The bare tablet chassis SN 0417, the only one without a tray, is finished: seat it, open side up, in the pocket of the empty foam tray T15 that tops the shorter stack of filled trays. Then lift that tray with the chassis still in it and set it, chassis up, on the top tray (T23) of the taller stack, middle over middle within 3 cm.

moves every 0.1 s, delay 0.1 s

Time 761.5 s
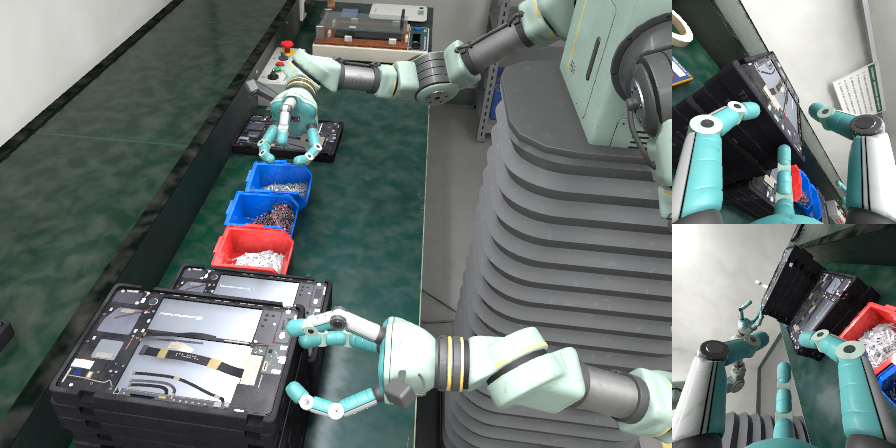C538 R478630468488519403503598519041t500472647i524514647m476514646e553629543 L492631359401508514492400501064t500540647i535480647m465480646e618646357

L505498500t500507500i507496500m493496501
L510496500500500500500t500515500i516490499m484491500
L517488498500500498500t500523499i525485498m478487499
L521478498499500496500t500525500i524486499m477486499
L522464497499500494500t500527500i522487500m478487500
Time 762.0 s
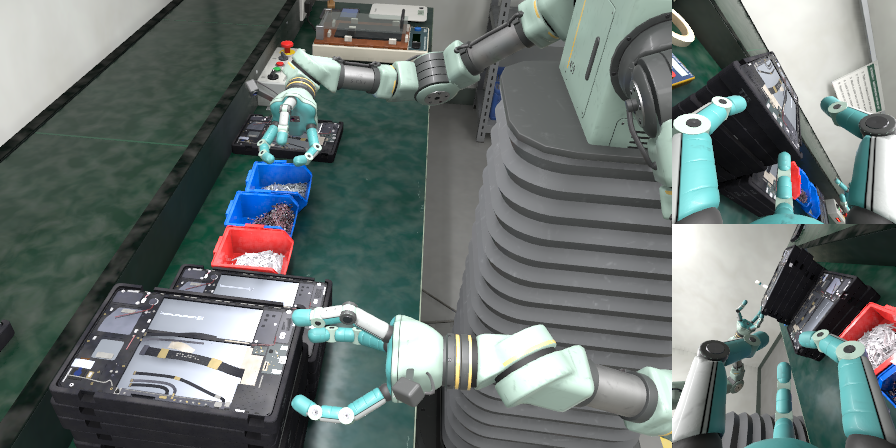C538 R478630468488519403503598519041t500472647i524514647m476514646e553629543 L496629358401510514490401501112t500563647i557467646m445468647e621645356

L519455498498500492500t500517500
L515456499499500492500t500510500i507496500m491495500
L511464500499500493500t500504500i502499500
L507477500t500502500
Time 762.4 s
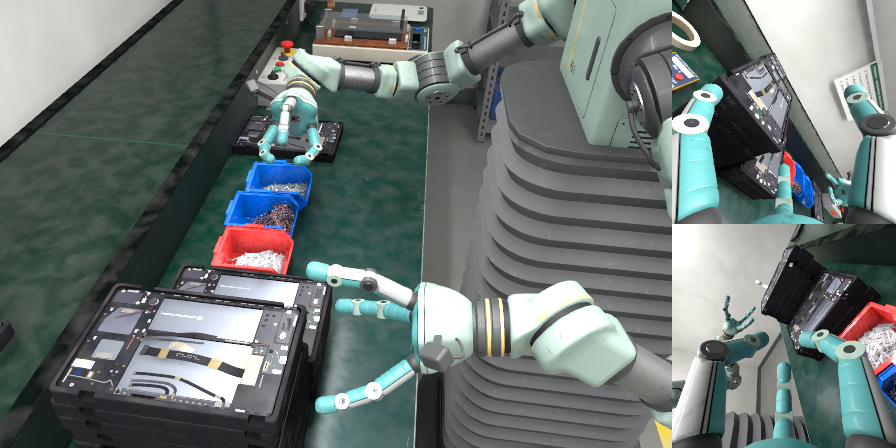C538 R478630468488519403503598519041t500472647i524514647m476514646e553629543 L501615358403519514481402502142t500582647i571459647m429459647e620640349

hold
hold
hold
hold
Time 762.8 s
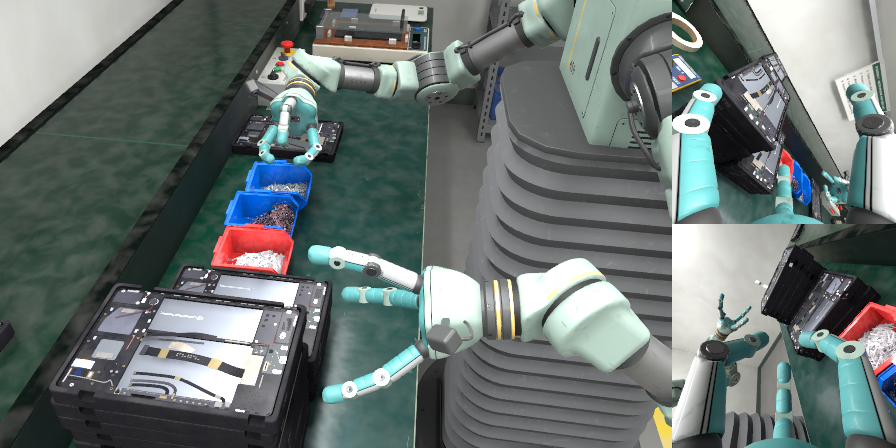C538 R478630468488519403503598519041t500472647i524514647m476514646e553629543 L502613358403520514480402502142t500582647i571459647m429459647e619638346

hold
hold
hold
L501498502
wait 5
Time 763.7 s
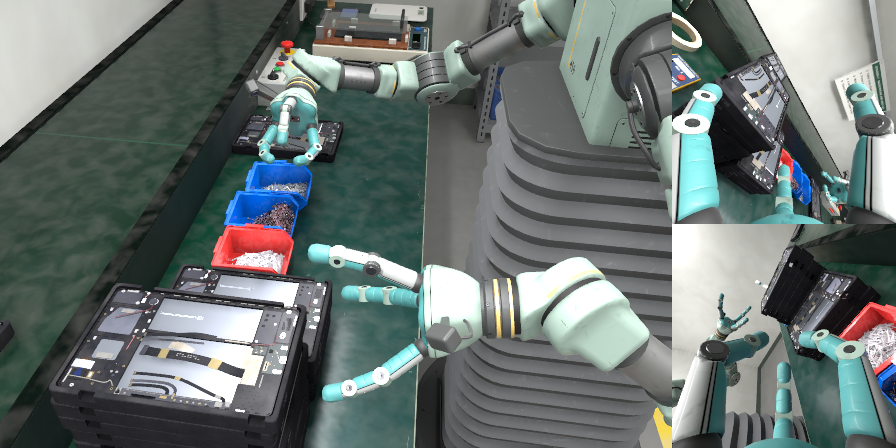C538 R478630468488519403503598519041t500472647i524514647m476514646e553629543 L502613358403520514480402502142t500582647i571459647m429459647e619638346

hold
hold
hold
hold
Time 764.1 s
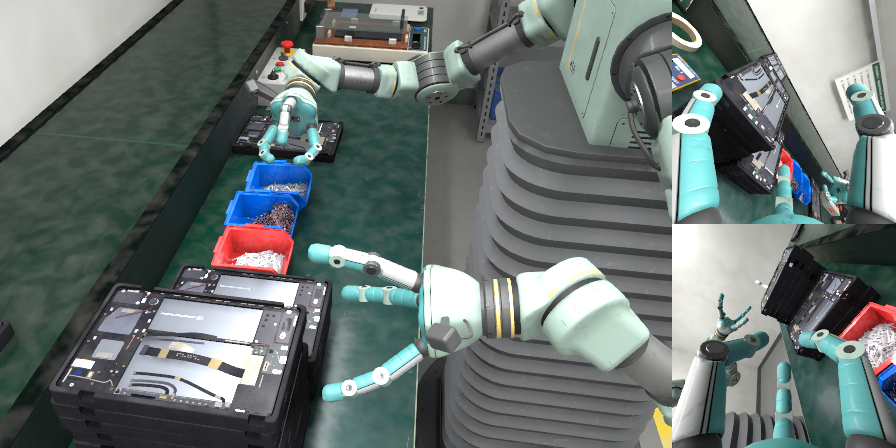C538 R478630468488519403503598519041t500472647i524514647m476514646e553629543 L502613358403520514480402502142t500582647i571459647m429459647e619638346

done
